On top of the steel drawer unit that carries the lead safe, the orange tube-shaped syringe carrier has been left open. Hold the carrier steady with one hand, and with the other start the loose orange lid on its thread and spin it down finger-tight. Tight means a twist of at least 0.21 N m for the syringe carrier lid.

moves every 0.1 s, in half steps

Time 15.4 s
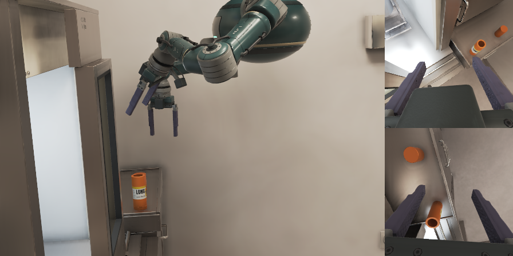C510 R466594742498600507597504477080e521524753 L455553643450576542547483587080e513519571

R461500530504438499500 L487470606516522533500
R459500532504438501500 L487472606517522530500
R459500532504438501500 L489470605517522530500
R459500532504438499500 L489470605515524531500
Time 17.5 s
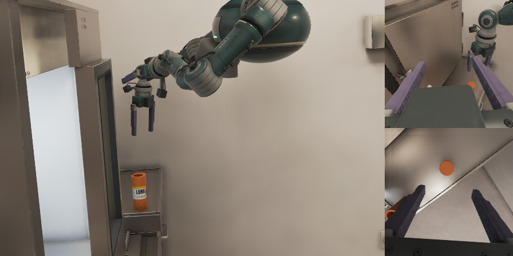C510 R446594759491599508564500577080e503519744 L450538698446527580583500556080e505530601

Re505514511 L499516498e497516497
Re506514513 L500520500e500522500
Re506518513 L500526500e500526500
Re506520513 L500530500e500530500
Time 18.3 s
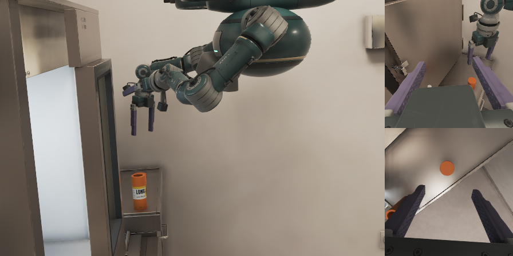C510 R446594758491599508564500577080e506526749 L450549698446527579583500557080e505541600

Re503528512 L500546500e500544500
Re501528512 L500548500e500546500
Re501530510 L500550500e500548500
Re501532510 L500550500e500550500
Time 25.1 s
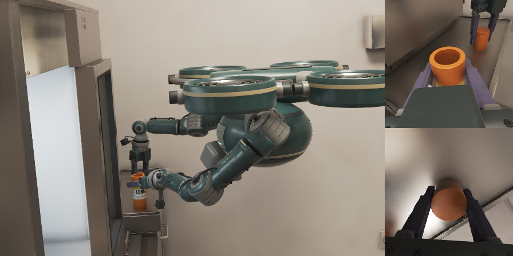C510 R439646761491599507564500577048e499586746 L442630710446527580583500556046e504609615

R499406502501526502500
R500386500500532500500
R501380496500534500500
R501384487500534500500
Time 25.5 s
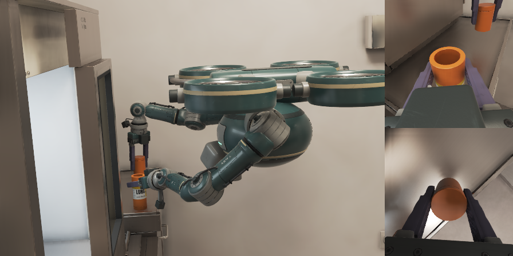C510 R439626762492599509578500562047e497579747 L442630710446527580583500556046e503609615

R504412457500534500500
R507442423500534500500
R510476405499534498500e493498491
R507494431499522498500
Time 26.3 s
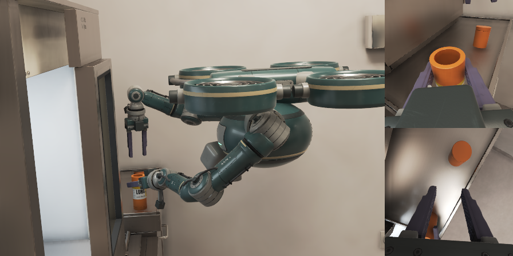C510 R441613746495599511592500539042e495575745 L442630710446527580583500556046e503609615

R498512513500498500538
R496524530500496500500e510498512
R496536545500494500500
R494542552500492500500
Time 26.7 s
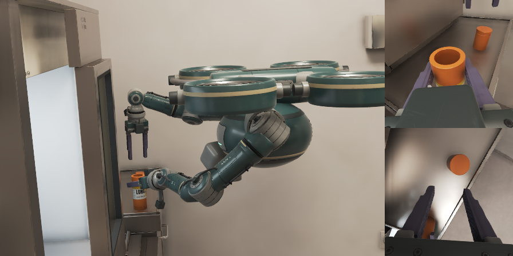C510 R440617751495599511591500541052e496575747 L442630710446527580583500556046e503609615

R495542549500492500500
R494538545500494500500
R496528537501496502500
R497518526501496502500
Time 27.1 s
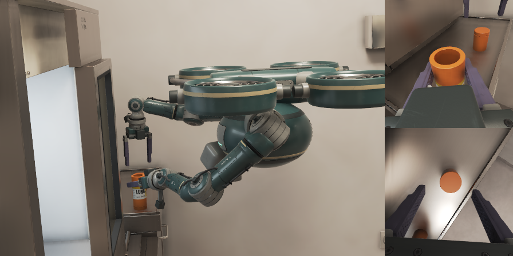C510 R440624759495599510589500545080e497576747 L442630710446527580583500556046e503609615

R499510513
R499504504
hold
hold
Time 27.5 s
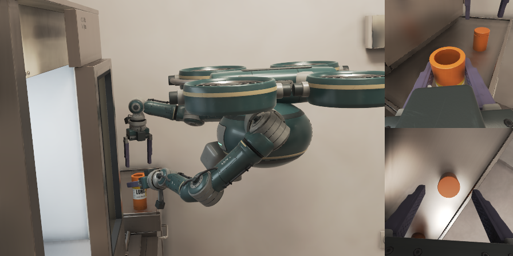C510 R439626761494599510589500546080e497576747 L442630710446527580583500556046e503609615

R500534500500500500486
R500566500
R501588502
R500582500
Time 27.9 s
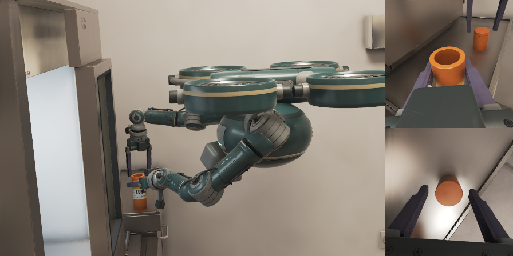C510 R439638761494599510589500546066e498581747 L442630710446527580583500556046e503609615

R500568500
R500548500500500500477
R499526502
R498514501
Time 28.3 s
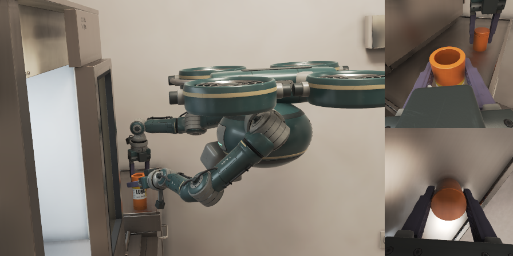C510 R439646761495599510589500546048e497585745 L442630710446527580583500556046e503609615

hold
hold
R500476500502504499494
R500444500502510499500
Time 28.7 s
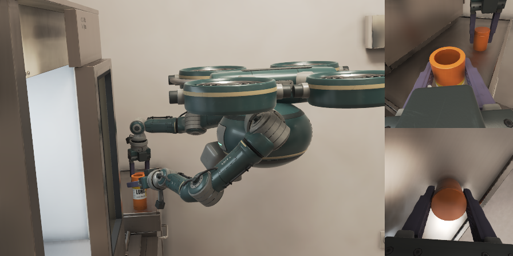C510 R440644761495599511589499545048e497585745 L442630710446527580583500556046e503609615

R498408501501514502500
R498388501498518501500
R499380498500520500500
R501384487500520500500
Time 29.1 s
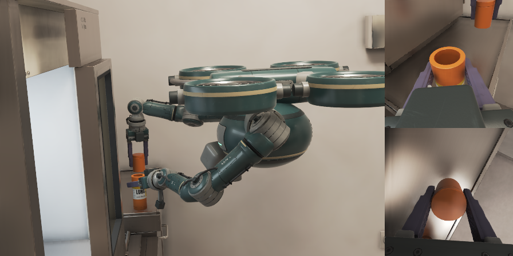C510 R439624761496599512594500534047e496576746 L442630710446527580583500556046e503609615

R505410459500518500500
R506436427500518500500
R509466402500518500500e495492495
R510486389500520500500e494490493
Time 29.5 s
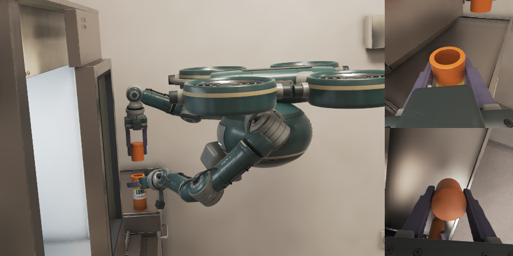C510 R441612747497599513598500522048e495572745 L442630710446527580583500556046e503609615

R513498386498520499500e491486490
R511500385498518499500e486488479
R511500385498518499500e481482470 Le499500498
R511500385498518499500e477476465 Le499498498
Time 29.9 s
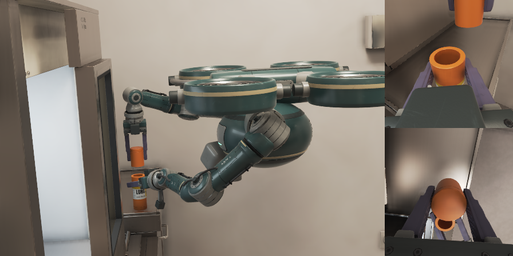C510 R443613728499599513599500511048e492570741 L442630710446526580583500556046e503609615

R510500391498518501500e479470462
R510500405500516500500e480474460
R506504427500512500500e484482465
R505506451498508499500e491490477
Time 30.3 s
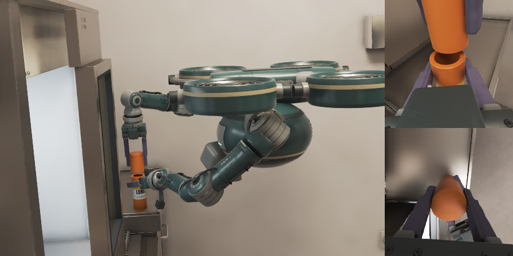C510 R445613708500599513600500500048e488565734 L442630710446526580583500556046e503609615

R501504475
R499502490498502501500
R499498498
hold
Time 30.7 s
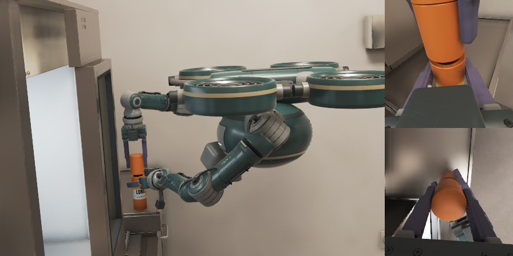C510 R445614706500599512600500498047e488565733 L442630710446527580583500556046e503609615

hold
R502502499
R502506501
R502510501
R501508502500506500500
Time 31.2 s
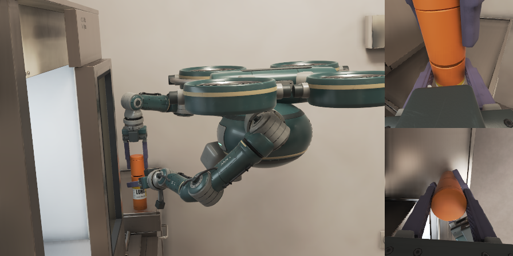C510 R445615706500599512600500498047e488565733 L442630710446527580583500556046e503609615

R500504500500528500500
R502502499500558500500
R504502499500590500500
R504502499500610500500e497490490
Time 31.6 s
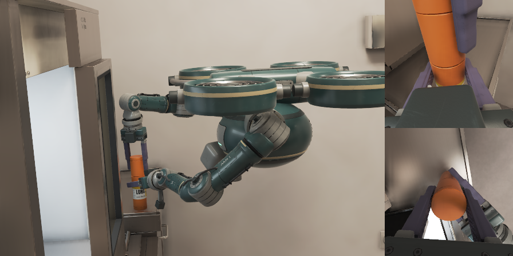C510 R446616706504599511594500465047e487566732 L442630710446527580583500556046e503609615

R503502497500620500500
R503502497500624500500
R503502497500624500500
R501502496500622500500e501502504
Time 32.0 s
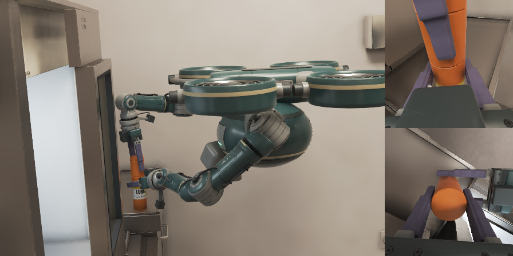C510 R446616706510599506549500413047e487565731 L442630710446527580583500556046e503609615

R501502496500624500500
R499502496500624500500
R499502496500624500500
R497502497500624500500e509502523
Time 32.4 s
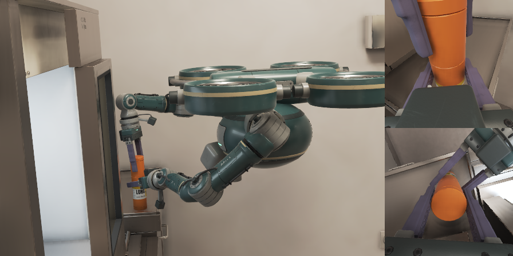C510 R446616705511599496469500405047e488566733 L442630710446527580583500556046e503609615

R497502497500624500500
R497502497500624500500
R496502499500624500500
R496502499500624500500e516498527
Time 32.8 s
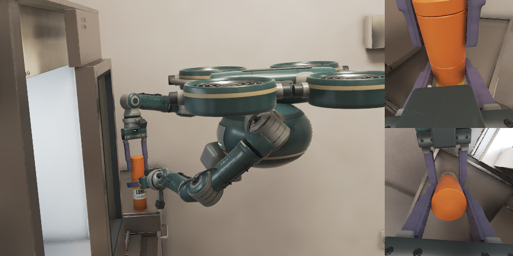C510 R446616704505599489409500458047e490567738 L442630710446527580583500556046e503609615

R496502499500618500500
R496502501500610500500
R496500501500592500500
R496500501500572500500 L500500500500498500490
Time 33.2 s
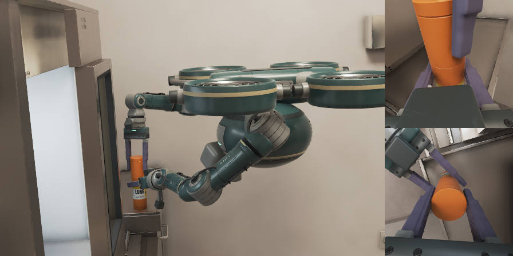C510 R445616704496599489406500535048e493566742 L442630710447527581584500555044e502608614

R498500501500544500500 L499500498500496500490
R498500501500520500500 L499500498500496500490
hold
L498500499
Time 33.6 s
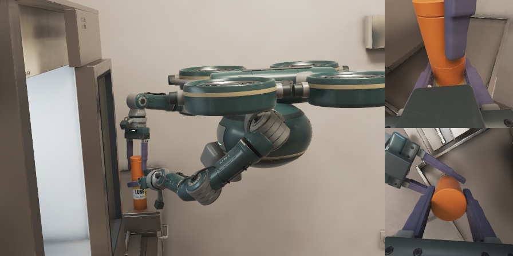C510 R445616704494599490414500550047e493566742 L442630710448527581584500554044e502608614

hold
hold
hold
R498504501500506500513 L498500499500494500516
hold
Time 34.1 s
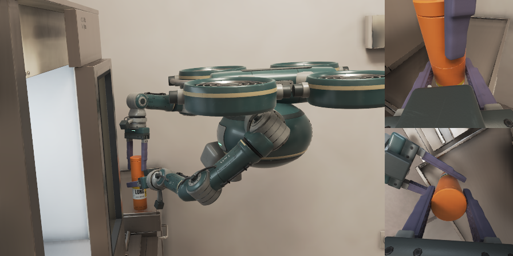C510 R445616704494599490414500552047e493566742 L442630710447527580583500555053e502608614

hold
hold
hold
hold
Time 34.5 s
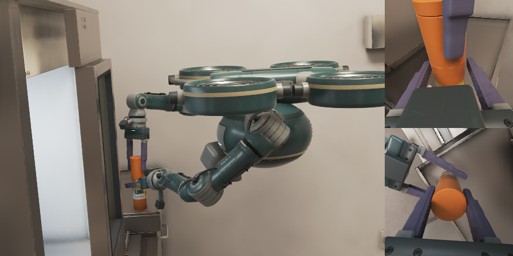C510 R445616704494599490415500553047e493566742 L442630710446527580583500556060e503609615

hold
hold
hold
hold
Re498514499
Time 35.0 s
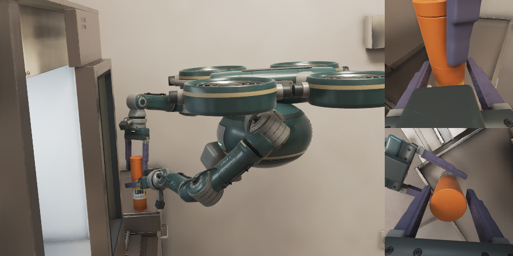C510 R444617704494599490415500553060e493567742 L442630710446527580582500557060e503609615

R504498505500500500520 L503498495500500500520
R513492517 L513494482
R523484535 L525490464
R531476549 L536484450
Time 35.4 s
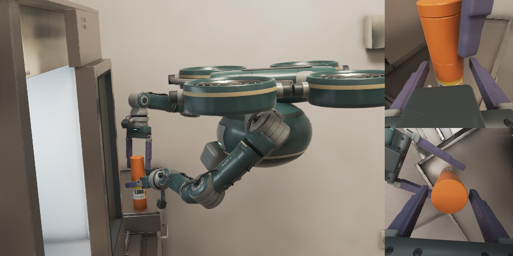C510 R447615707494599490415500553074e495568745 L444629707446527579582500557074e505611611

R535474558 L538480443
R535476557 L538482445
R533480549e530504531 L534484451
R523484537e523510523 L525488464
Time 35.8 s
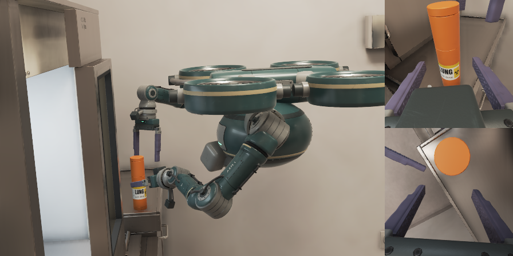C510 R453611718493599490415500553080e502567753 L451625696445527579582500557080e509613599

R515490525 L516492475
R508494512
hold
L500500500
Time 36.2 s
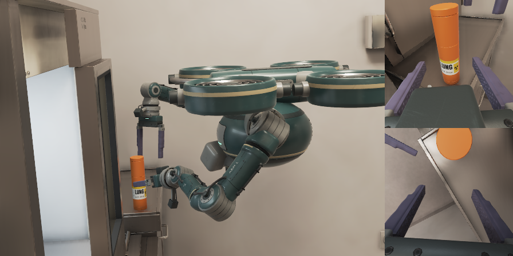C510 R455609721494599490415500553080e504568755 L453624693445527579582500557080e510613596

hold
hold
hold
hold
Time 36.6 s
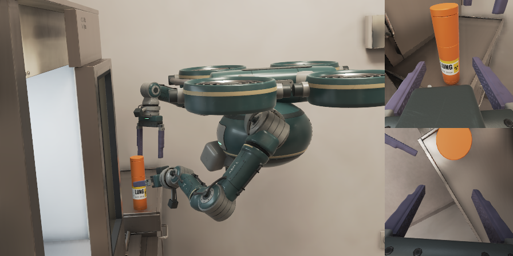C510 R455609721494599490415500553080e504568755 L453624693446527580582500557080e510613595

hold
hold
hold
hold
